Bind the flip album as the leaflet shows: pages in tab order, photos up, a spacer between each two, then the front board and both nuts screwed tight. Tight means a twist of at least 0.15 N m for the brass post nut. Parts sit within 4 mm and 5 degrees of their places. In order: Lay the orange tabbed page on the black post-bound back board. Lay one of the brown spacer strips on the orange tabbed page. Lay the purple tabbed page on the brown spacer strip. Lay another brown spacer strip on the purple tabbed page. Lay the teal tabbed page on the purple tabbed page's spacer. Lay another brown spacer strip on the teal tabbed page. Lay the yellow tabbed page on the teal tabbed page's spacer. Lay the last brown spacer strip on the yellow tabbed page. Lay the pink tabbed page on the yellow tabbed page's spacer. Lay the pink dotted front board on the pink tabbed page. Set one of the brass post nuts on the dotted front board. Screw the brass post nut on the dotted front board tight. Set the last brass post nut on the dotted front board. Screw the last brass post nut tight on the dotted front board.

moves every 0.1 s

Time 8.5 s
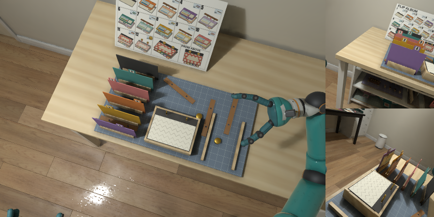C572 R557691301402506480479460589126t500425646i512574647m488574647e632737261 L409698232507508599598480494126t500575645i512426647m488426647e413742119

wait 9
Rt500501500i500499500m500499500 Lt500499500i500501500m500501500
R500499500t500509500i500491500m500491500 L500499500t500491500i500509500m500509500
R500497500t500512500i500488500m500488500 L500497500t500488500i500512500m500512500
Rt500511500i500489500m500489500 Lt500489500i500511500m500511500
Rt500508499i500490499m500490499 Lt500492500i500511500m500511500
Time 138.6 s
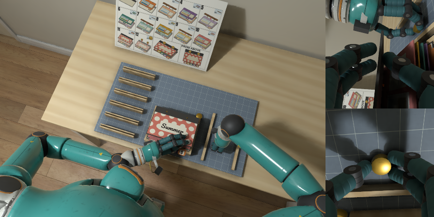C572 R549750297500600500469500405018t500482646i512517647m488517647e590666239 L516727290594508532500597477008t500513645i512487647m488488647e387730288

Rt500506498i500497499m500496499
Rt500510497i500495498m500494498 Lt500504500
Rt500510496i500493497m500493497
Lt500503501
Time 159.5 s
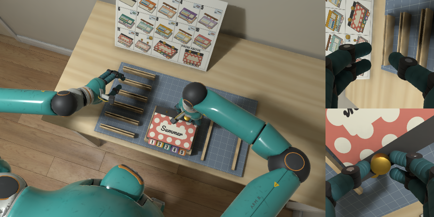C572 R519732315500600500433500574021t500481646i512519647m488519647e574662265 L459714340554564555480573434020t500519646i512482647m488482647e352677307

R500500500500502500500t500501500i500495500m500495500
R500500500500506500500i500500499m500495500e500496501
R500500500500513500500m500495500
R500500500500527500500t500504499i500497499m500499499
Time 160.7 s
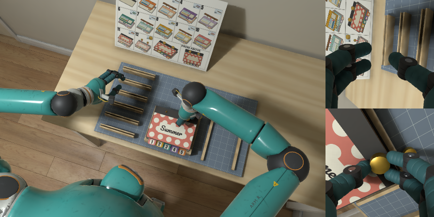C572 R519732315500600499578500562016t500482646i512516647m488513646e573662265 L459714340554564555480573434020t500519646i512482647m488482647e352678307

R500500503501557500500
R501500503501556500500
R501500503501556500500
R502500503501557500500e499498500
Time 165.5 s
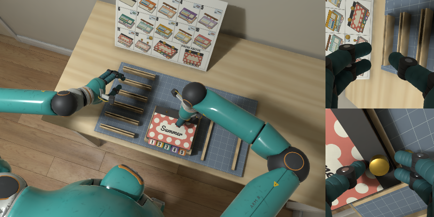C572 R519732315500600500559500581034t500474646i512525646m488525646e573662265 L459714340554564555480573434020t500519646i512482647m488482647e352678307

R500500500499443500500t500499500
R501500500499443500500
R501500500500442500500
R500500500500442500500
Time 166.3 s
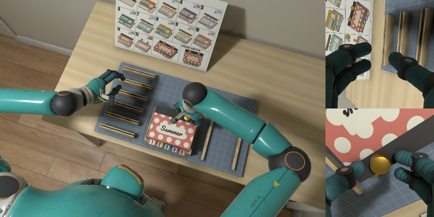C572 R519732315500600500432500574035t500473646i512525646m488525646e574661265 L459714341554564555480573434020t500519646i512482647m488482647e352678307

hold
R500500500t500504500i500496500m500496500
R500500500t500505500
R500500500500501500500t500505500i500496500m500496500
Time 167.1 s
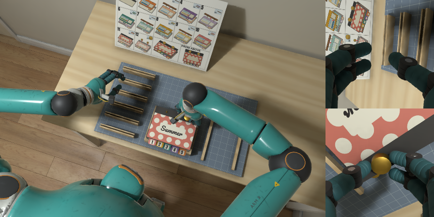C572 R519732315500600500434500576020t500482646i512519647m488518646e574661265 L459714340554564555480573434020t500519646i512482647m488482647e352678307

R500500500500506500500t500500499i500501500m500496500
R500501500500513500500t500499499i500501500m500496500
R500501500500527500500m500495500
R500500500500540500500t500503500i500498500m500499500
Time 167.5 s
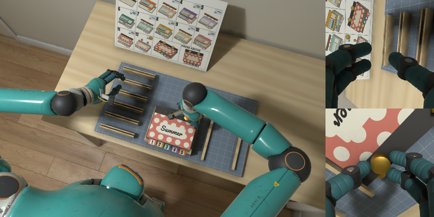C572 R519732315500600500452500588019t500481645i512519646m488515647e574661265 L459714341554564555480573434020t500519646i512482647m488482647e352678307

R500500500500549500500t500507498i500496499m500498499
R499500500500554500500t500510497i500494498m500497498
R499500500501556500500i500494498m500496498
R499500501501556500500t500509497i500494498e499499500
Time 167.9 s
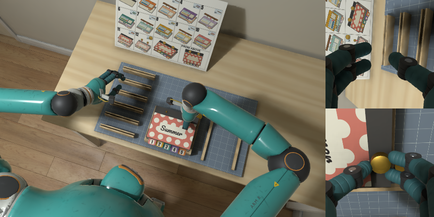C572 R519732314500600500537500593016t500483645i512518646m488513646e574662265 L459714340554564555480573434020t500519646i512482647m488482647e352678307

R499500502501556500500
R500500503501556500500
R500500503501556500500
R501500503501557500500
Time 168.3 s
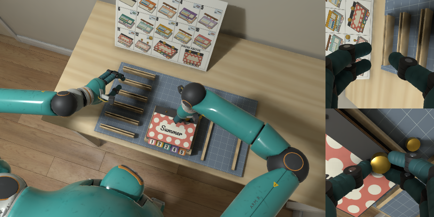C572 R518732314500600499594500535016t500482645i512518646m488513646e573662265 L459714340554564555480573434020t500519646i512482647m488482647e352678307

R501500504501557500500e500499500
R502500504501557500500e500498501
R503500503501556500500e500499500
R503501503500556500500
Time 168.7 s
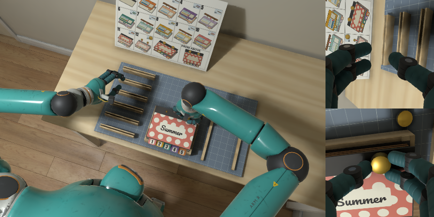C572 R518732315499600500589500454016t500483645i512518646m488514646e573662265 L459714340554564555480573434020t500519646i512482647m488482647e352678307

R504500503500557499500
R503500502500557499500
R504500502501556499500
R504500501501556499500
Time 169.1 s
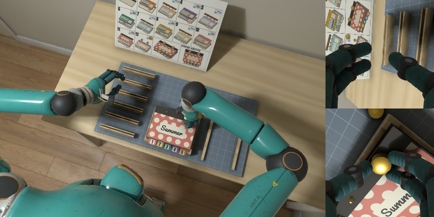C572 R518732315499600500526500403016t500483645i512518646m488515646e573663265 L459714341554564555480573434020t500519646i512482647m488482647e352678307

R504500500500557500500
R504500500500557500500e501499499
R504500500500556500500e501498499
R503500499500556499500
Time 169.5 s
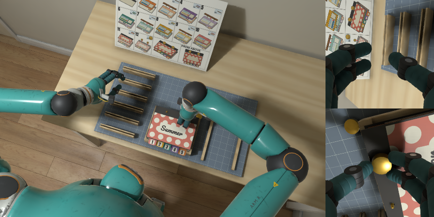C572 R519732316499600500454500411016t500483645i512518646m488515646e574664265 L459714341554564555480573434020t500519646i512482647m488482647e352677307

R503500499500557500500
R503500498500556500500
R502500498500556500500
R502500498500556500500
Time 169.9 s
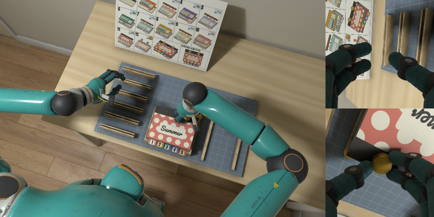C572 R519732315500600501401500485016t500484645i512518646m488515646e574665264 L459714341554564555480573434020t500519646i512482647m488482647e352677307

R501500499500556500500t500507498i500493498m500494498e500499500
R501500499500553500500
R500500499500533500500
R500500500500512500500t500506498i500494498m500496498
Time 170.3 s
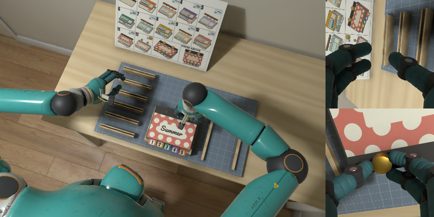C572 R519732315500600501410500543016t500484645i512518646m488515646e574665264 L459714340554564555480573434020t500519646i512482647m488482647e352677307

R500500500t500505498
Rm500497499
Rt500504499i500496499
R500500500500498500500t500501500i500499500m500499500
R500500500500493500500t500499500i500501500m500501500
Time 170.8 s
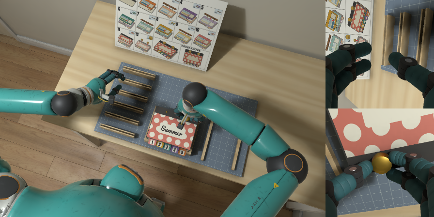C572 R519732315500600500410500543017t500483646i512519646m488515646e574665264 L459714340554564555480573434020t500519646i512482647m488482647e352677307

R500500500500480500500t500498500i500502500m500502500
R500501500500466500500t500497500i500503500m500503500
R500501500499454500500t500496500i500504500m500504500
R500500500499447500500t500491500i500508500m500509500
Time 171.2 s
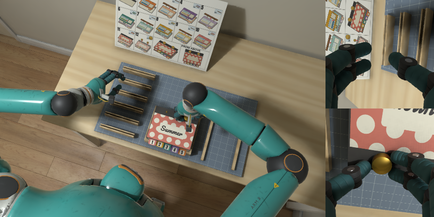C572 R519732315500600501400500508021t500481646i512521646m488518646e574665264 L459714340554564555480573434020t500519646i512482647m488482647e352677307

R500500501500444500500t500491500i500508500m500507500
R500500501500443500500t500492500
R500500500500443500500t500498500
R500500500500443500500t500501500i500501500
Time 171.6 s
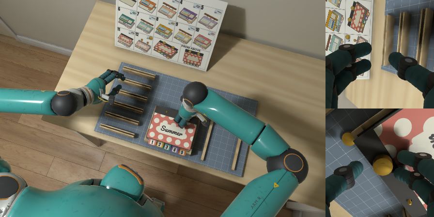C572 R519732315500600500427500432039t500471646i512529646m488525646e574665264 L459714340554564555480573434020t500519646i512482647m488482647e352678307

R500500500500442500500i500499500e499495502
R499500500500442499500t500502500
R499500500500443499500i500498500
R499500500500443500500
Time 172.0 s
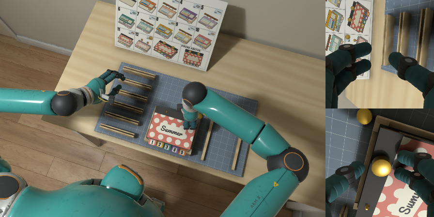C572 R519732315500600500514500401036t500473646i512528646m488525646e574663265 L459714341554564555480573434020t500519646i512482647m488482647e352678307

R500500500499443500500i500498500
R500500500499443500500i500498500
R499500500500443500500
R499500500500443500500
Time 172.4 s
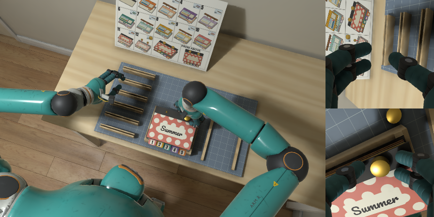C572 R519732315500600500584500445035t500473646i512526646m488525646e573663265 L459714341554564555480573434020t500519646i512482647m488482647e352678307

R500501499500443500500
R500500499500443500500
R501500499500443500500e500496500
R501500500500442500500
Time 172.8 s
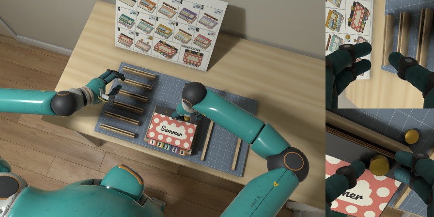C572 R519732315500600500596500527035t500474646i512526646m488525646e574662265 L459714340554564555480573434020t500519646i512482647m488482647e352678307

R500500500500442500500
R500500500500443499500
R501500500500443499500
R501500500499443500500
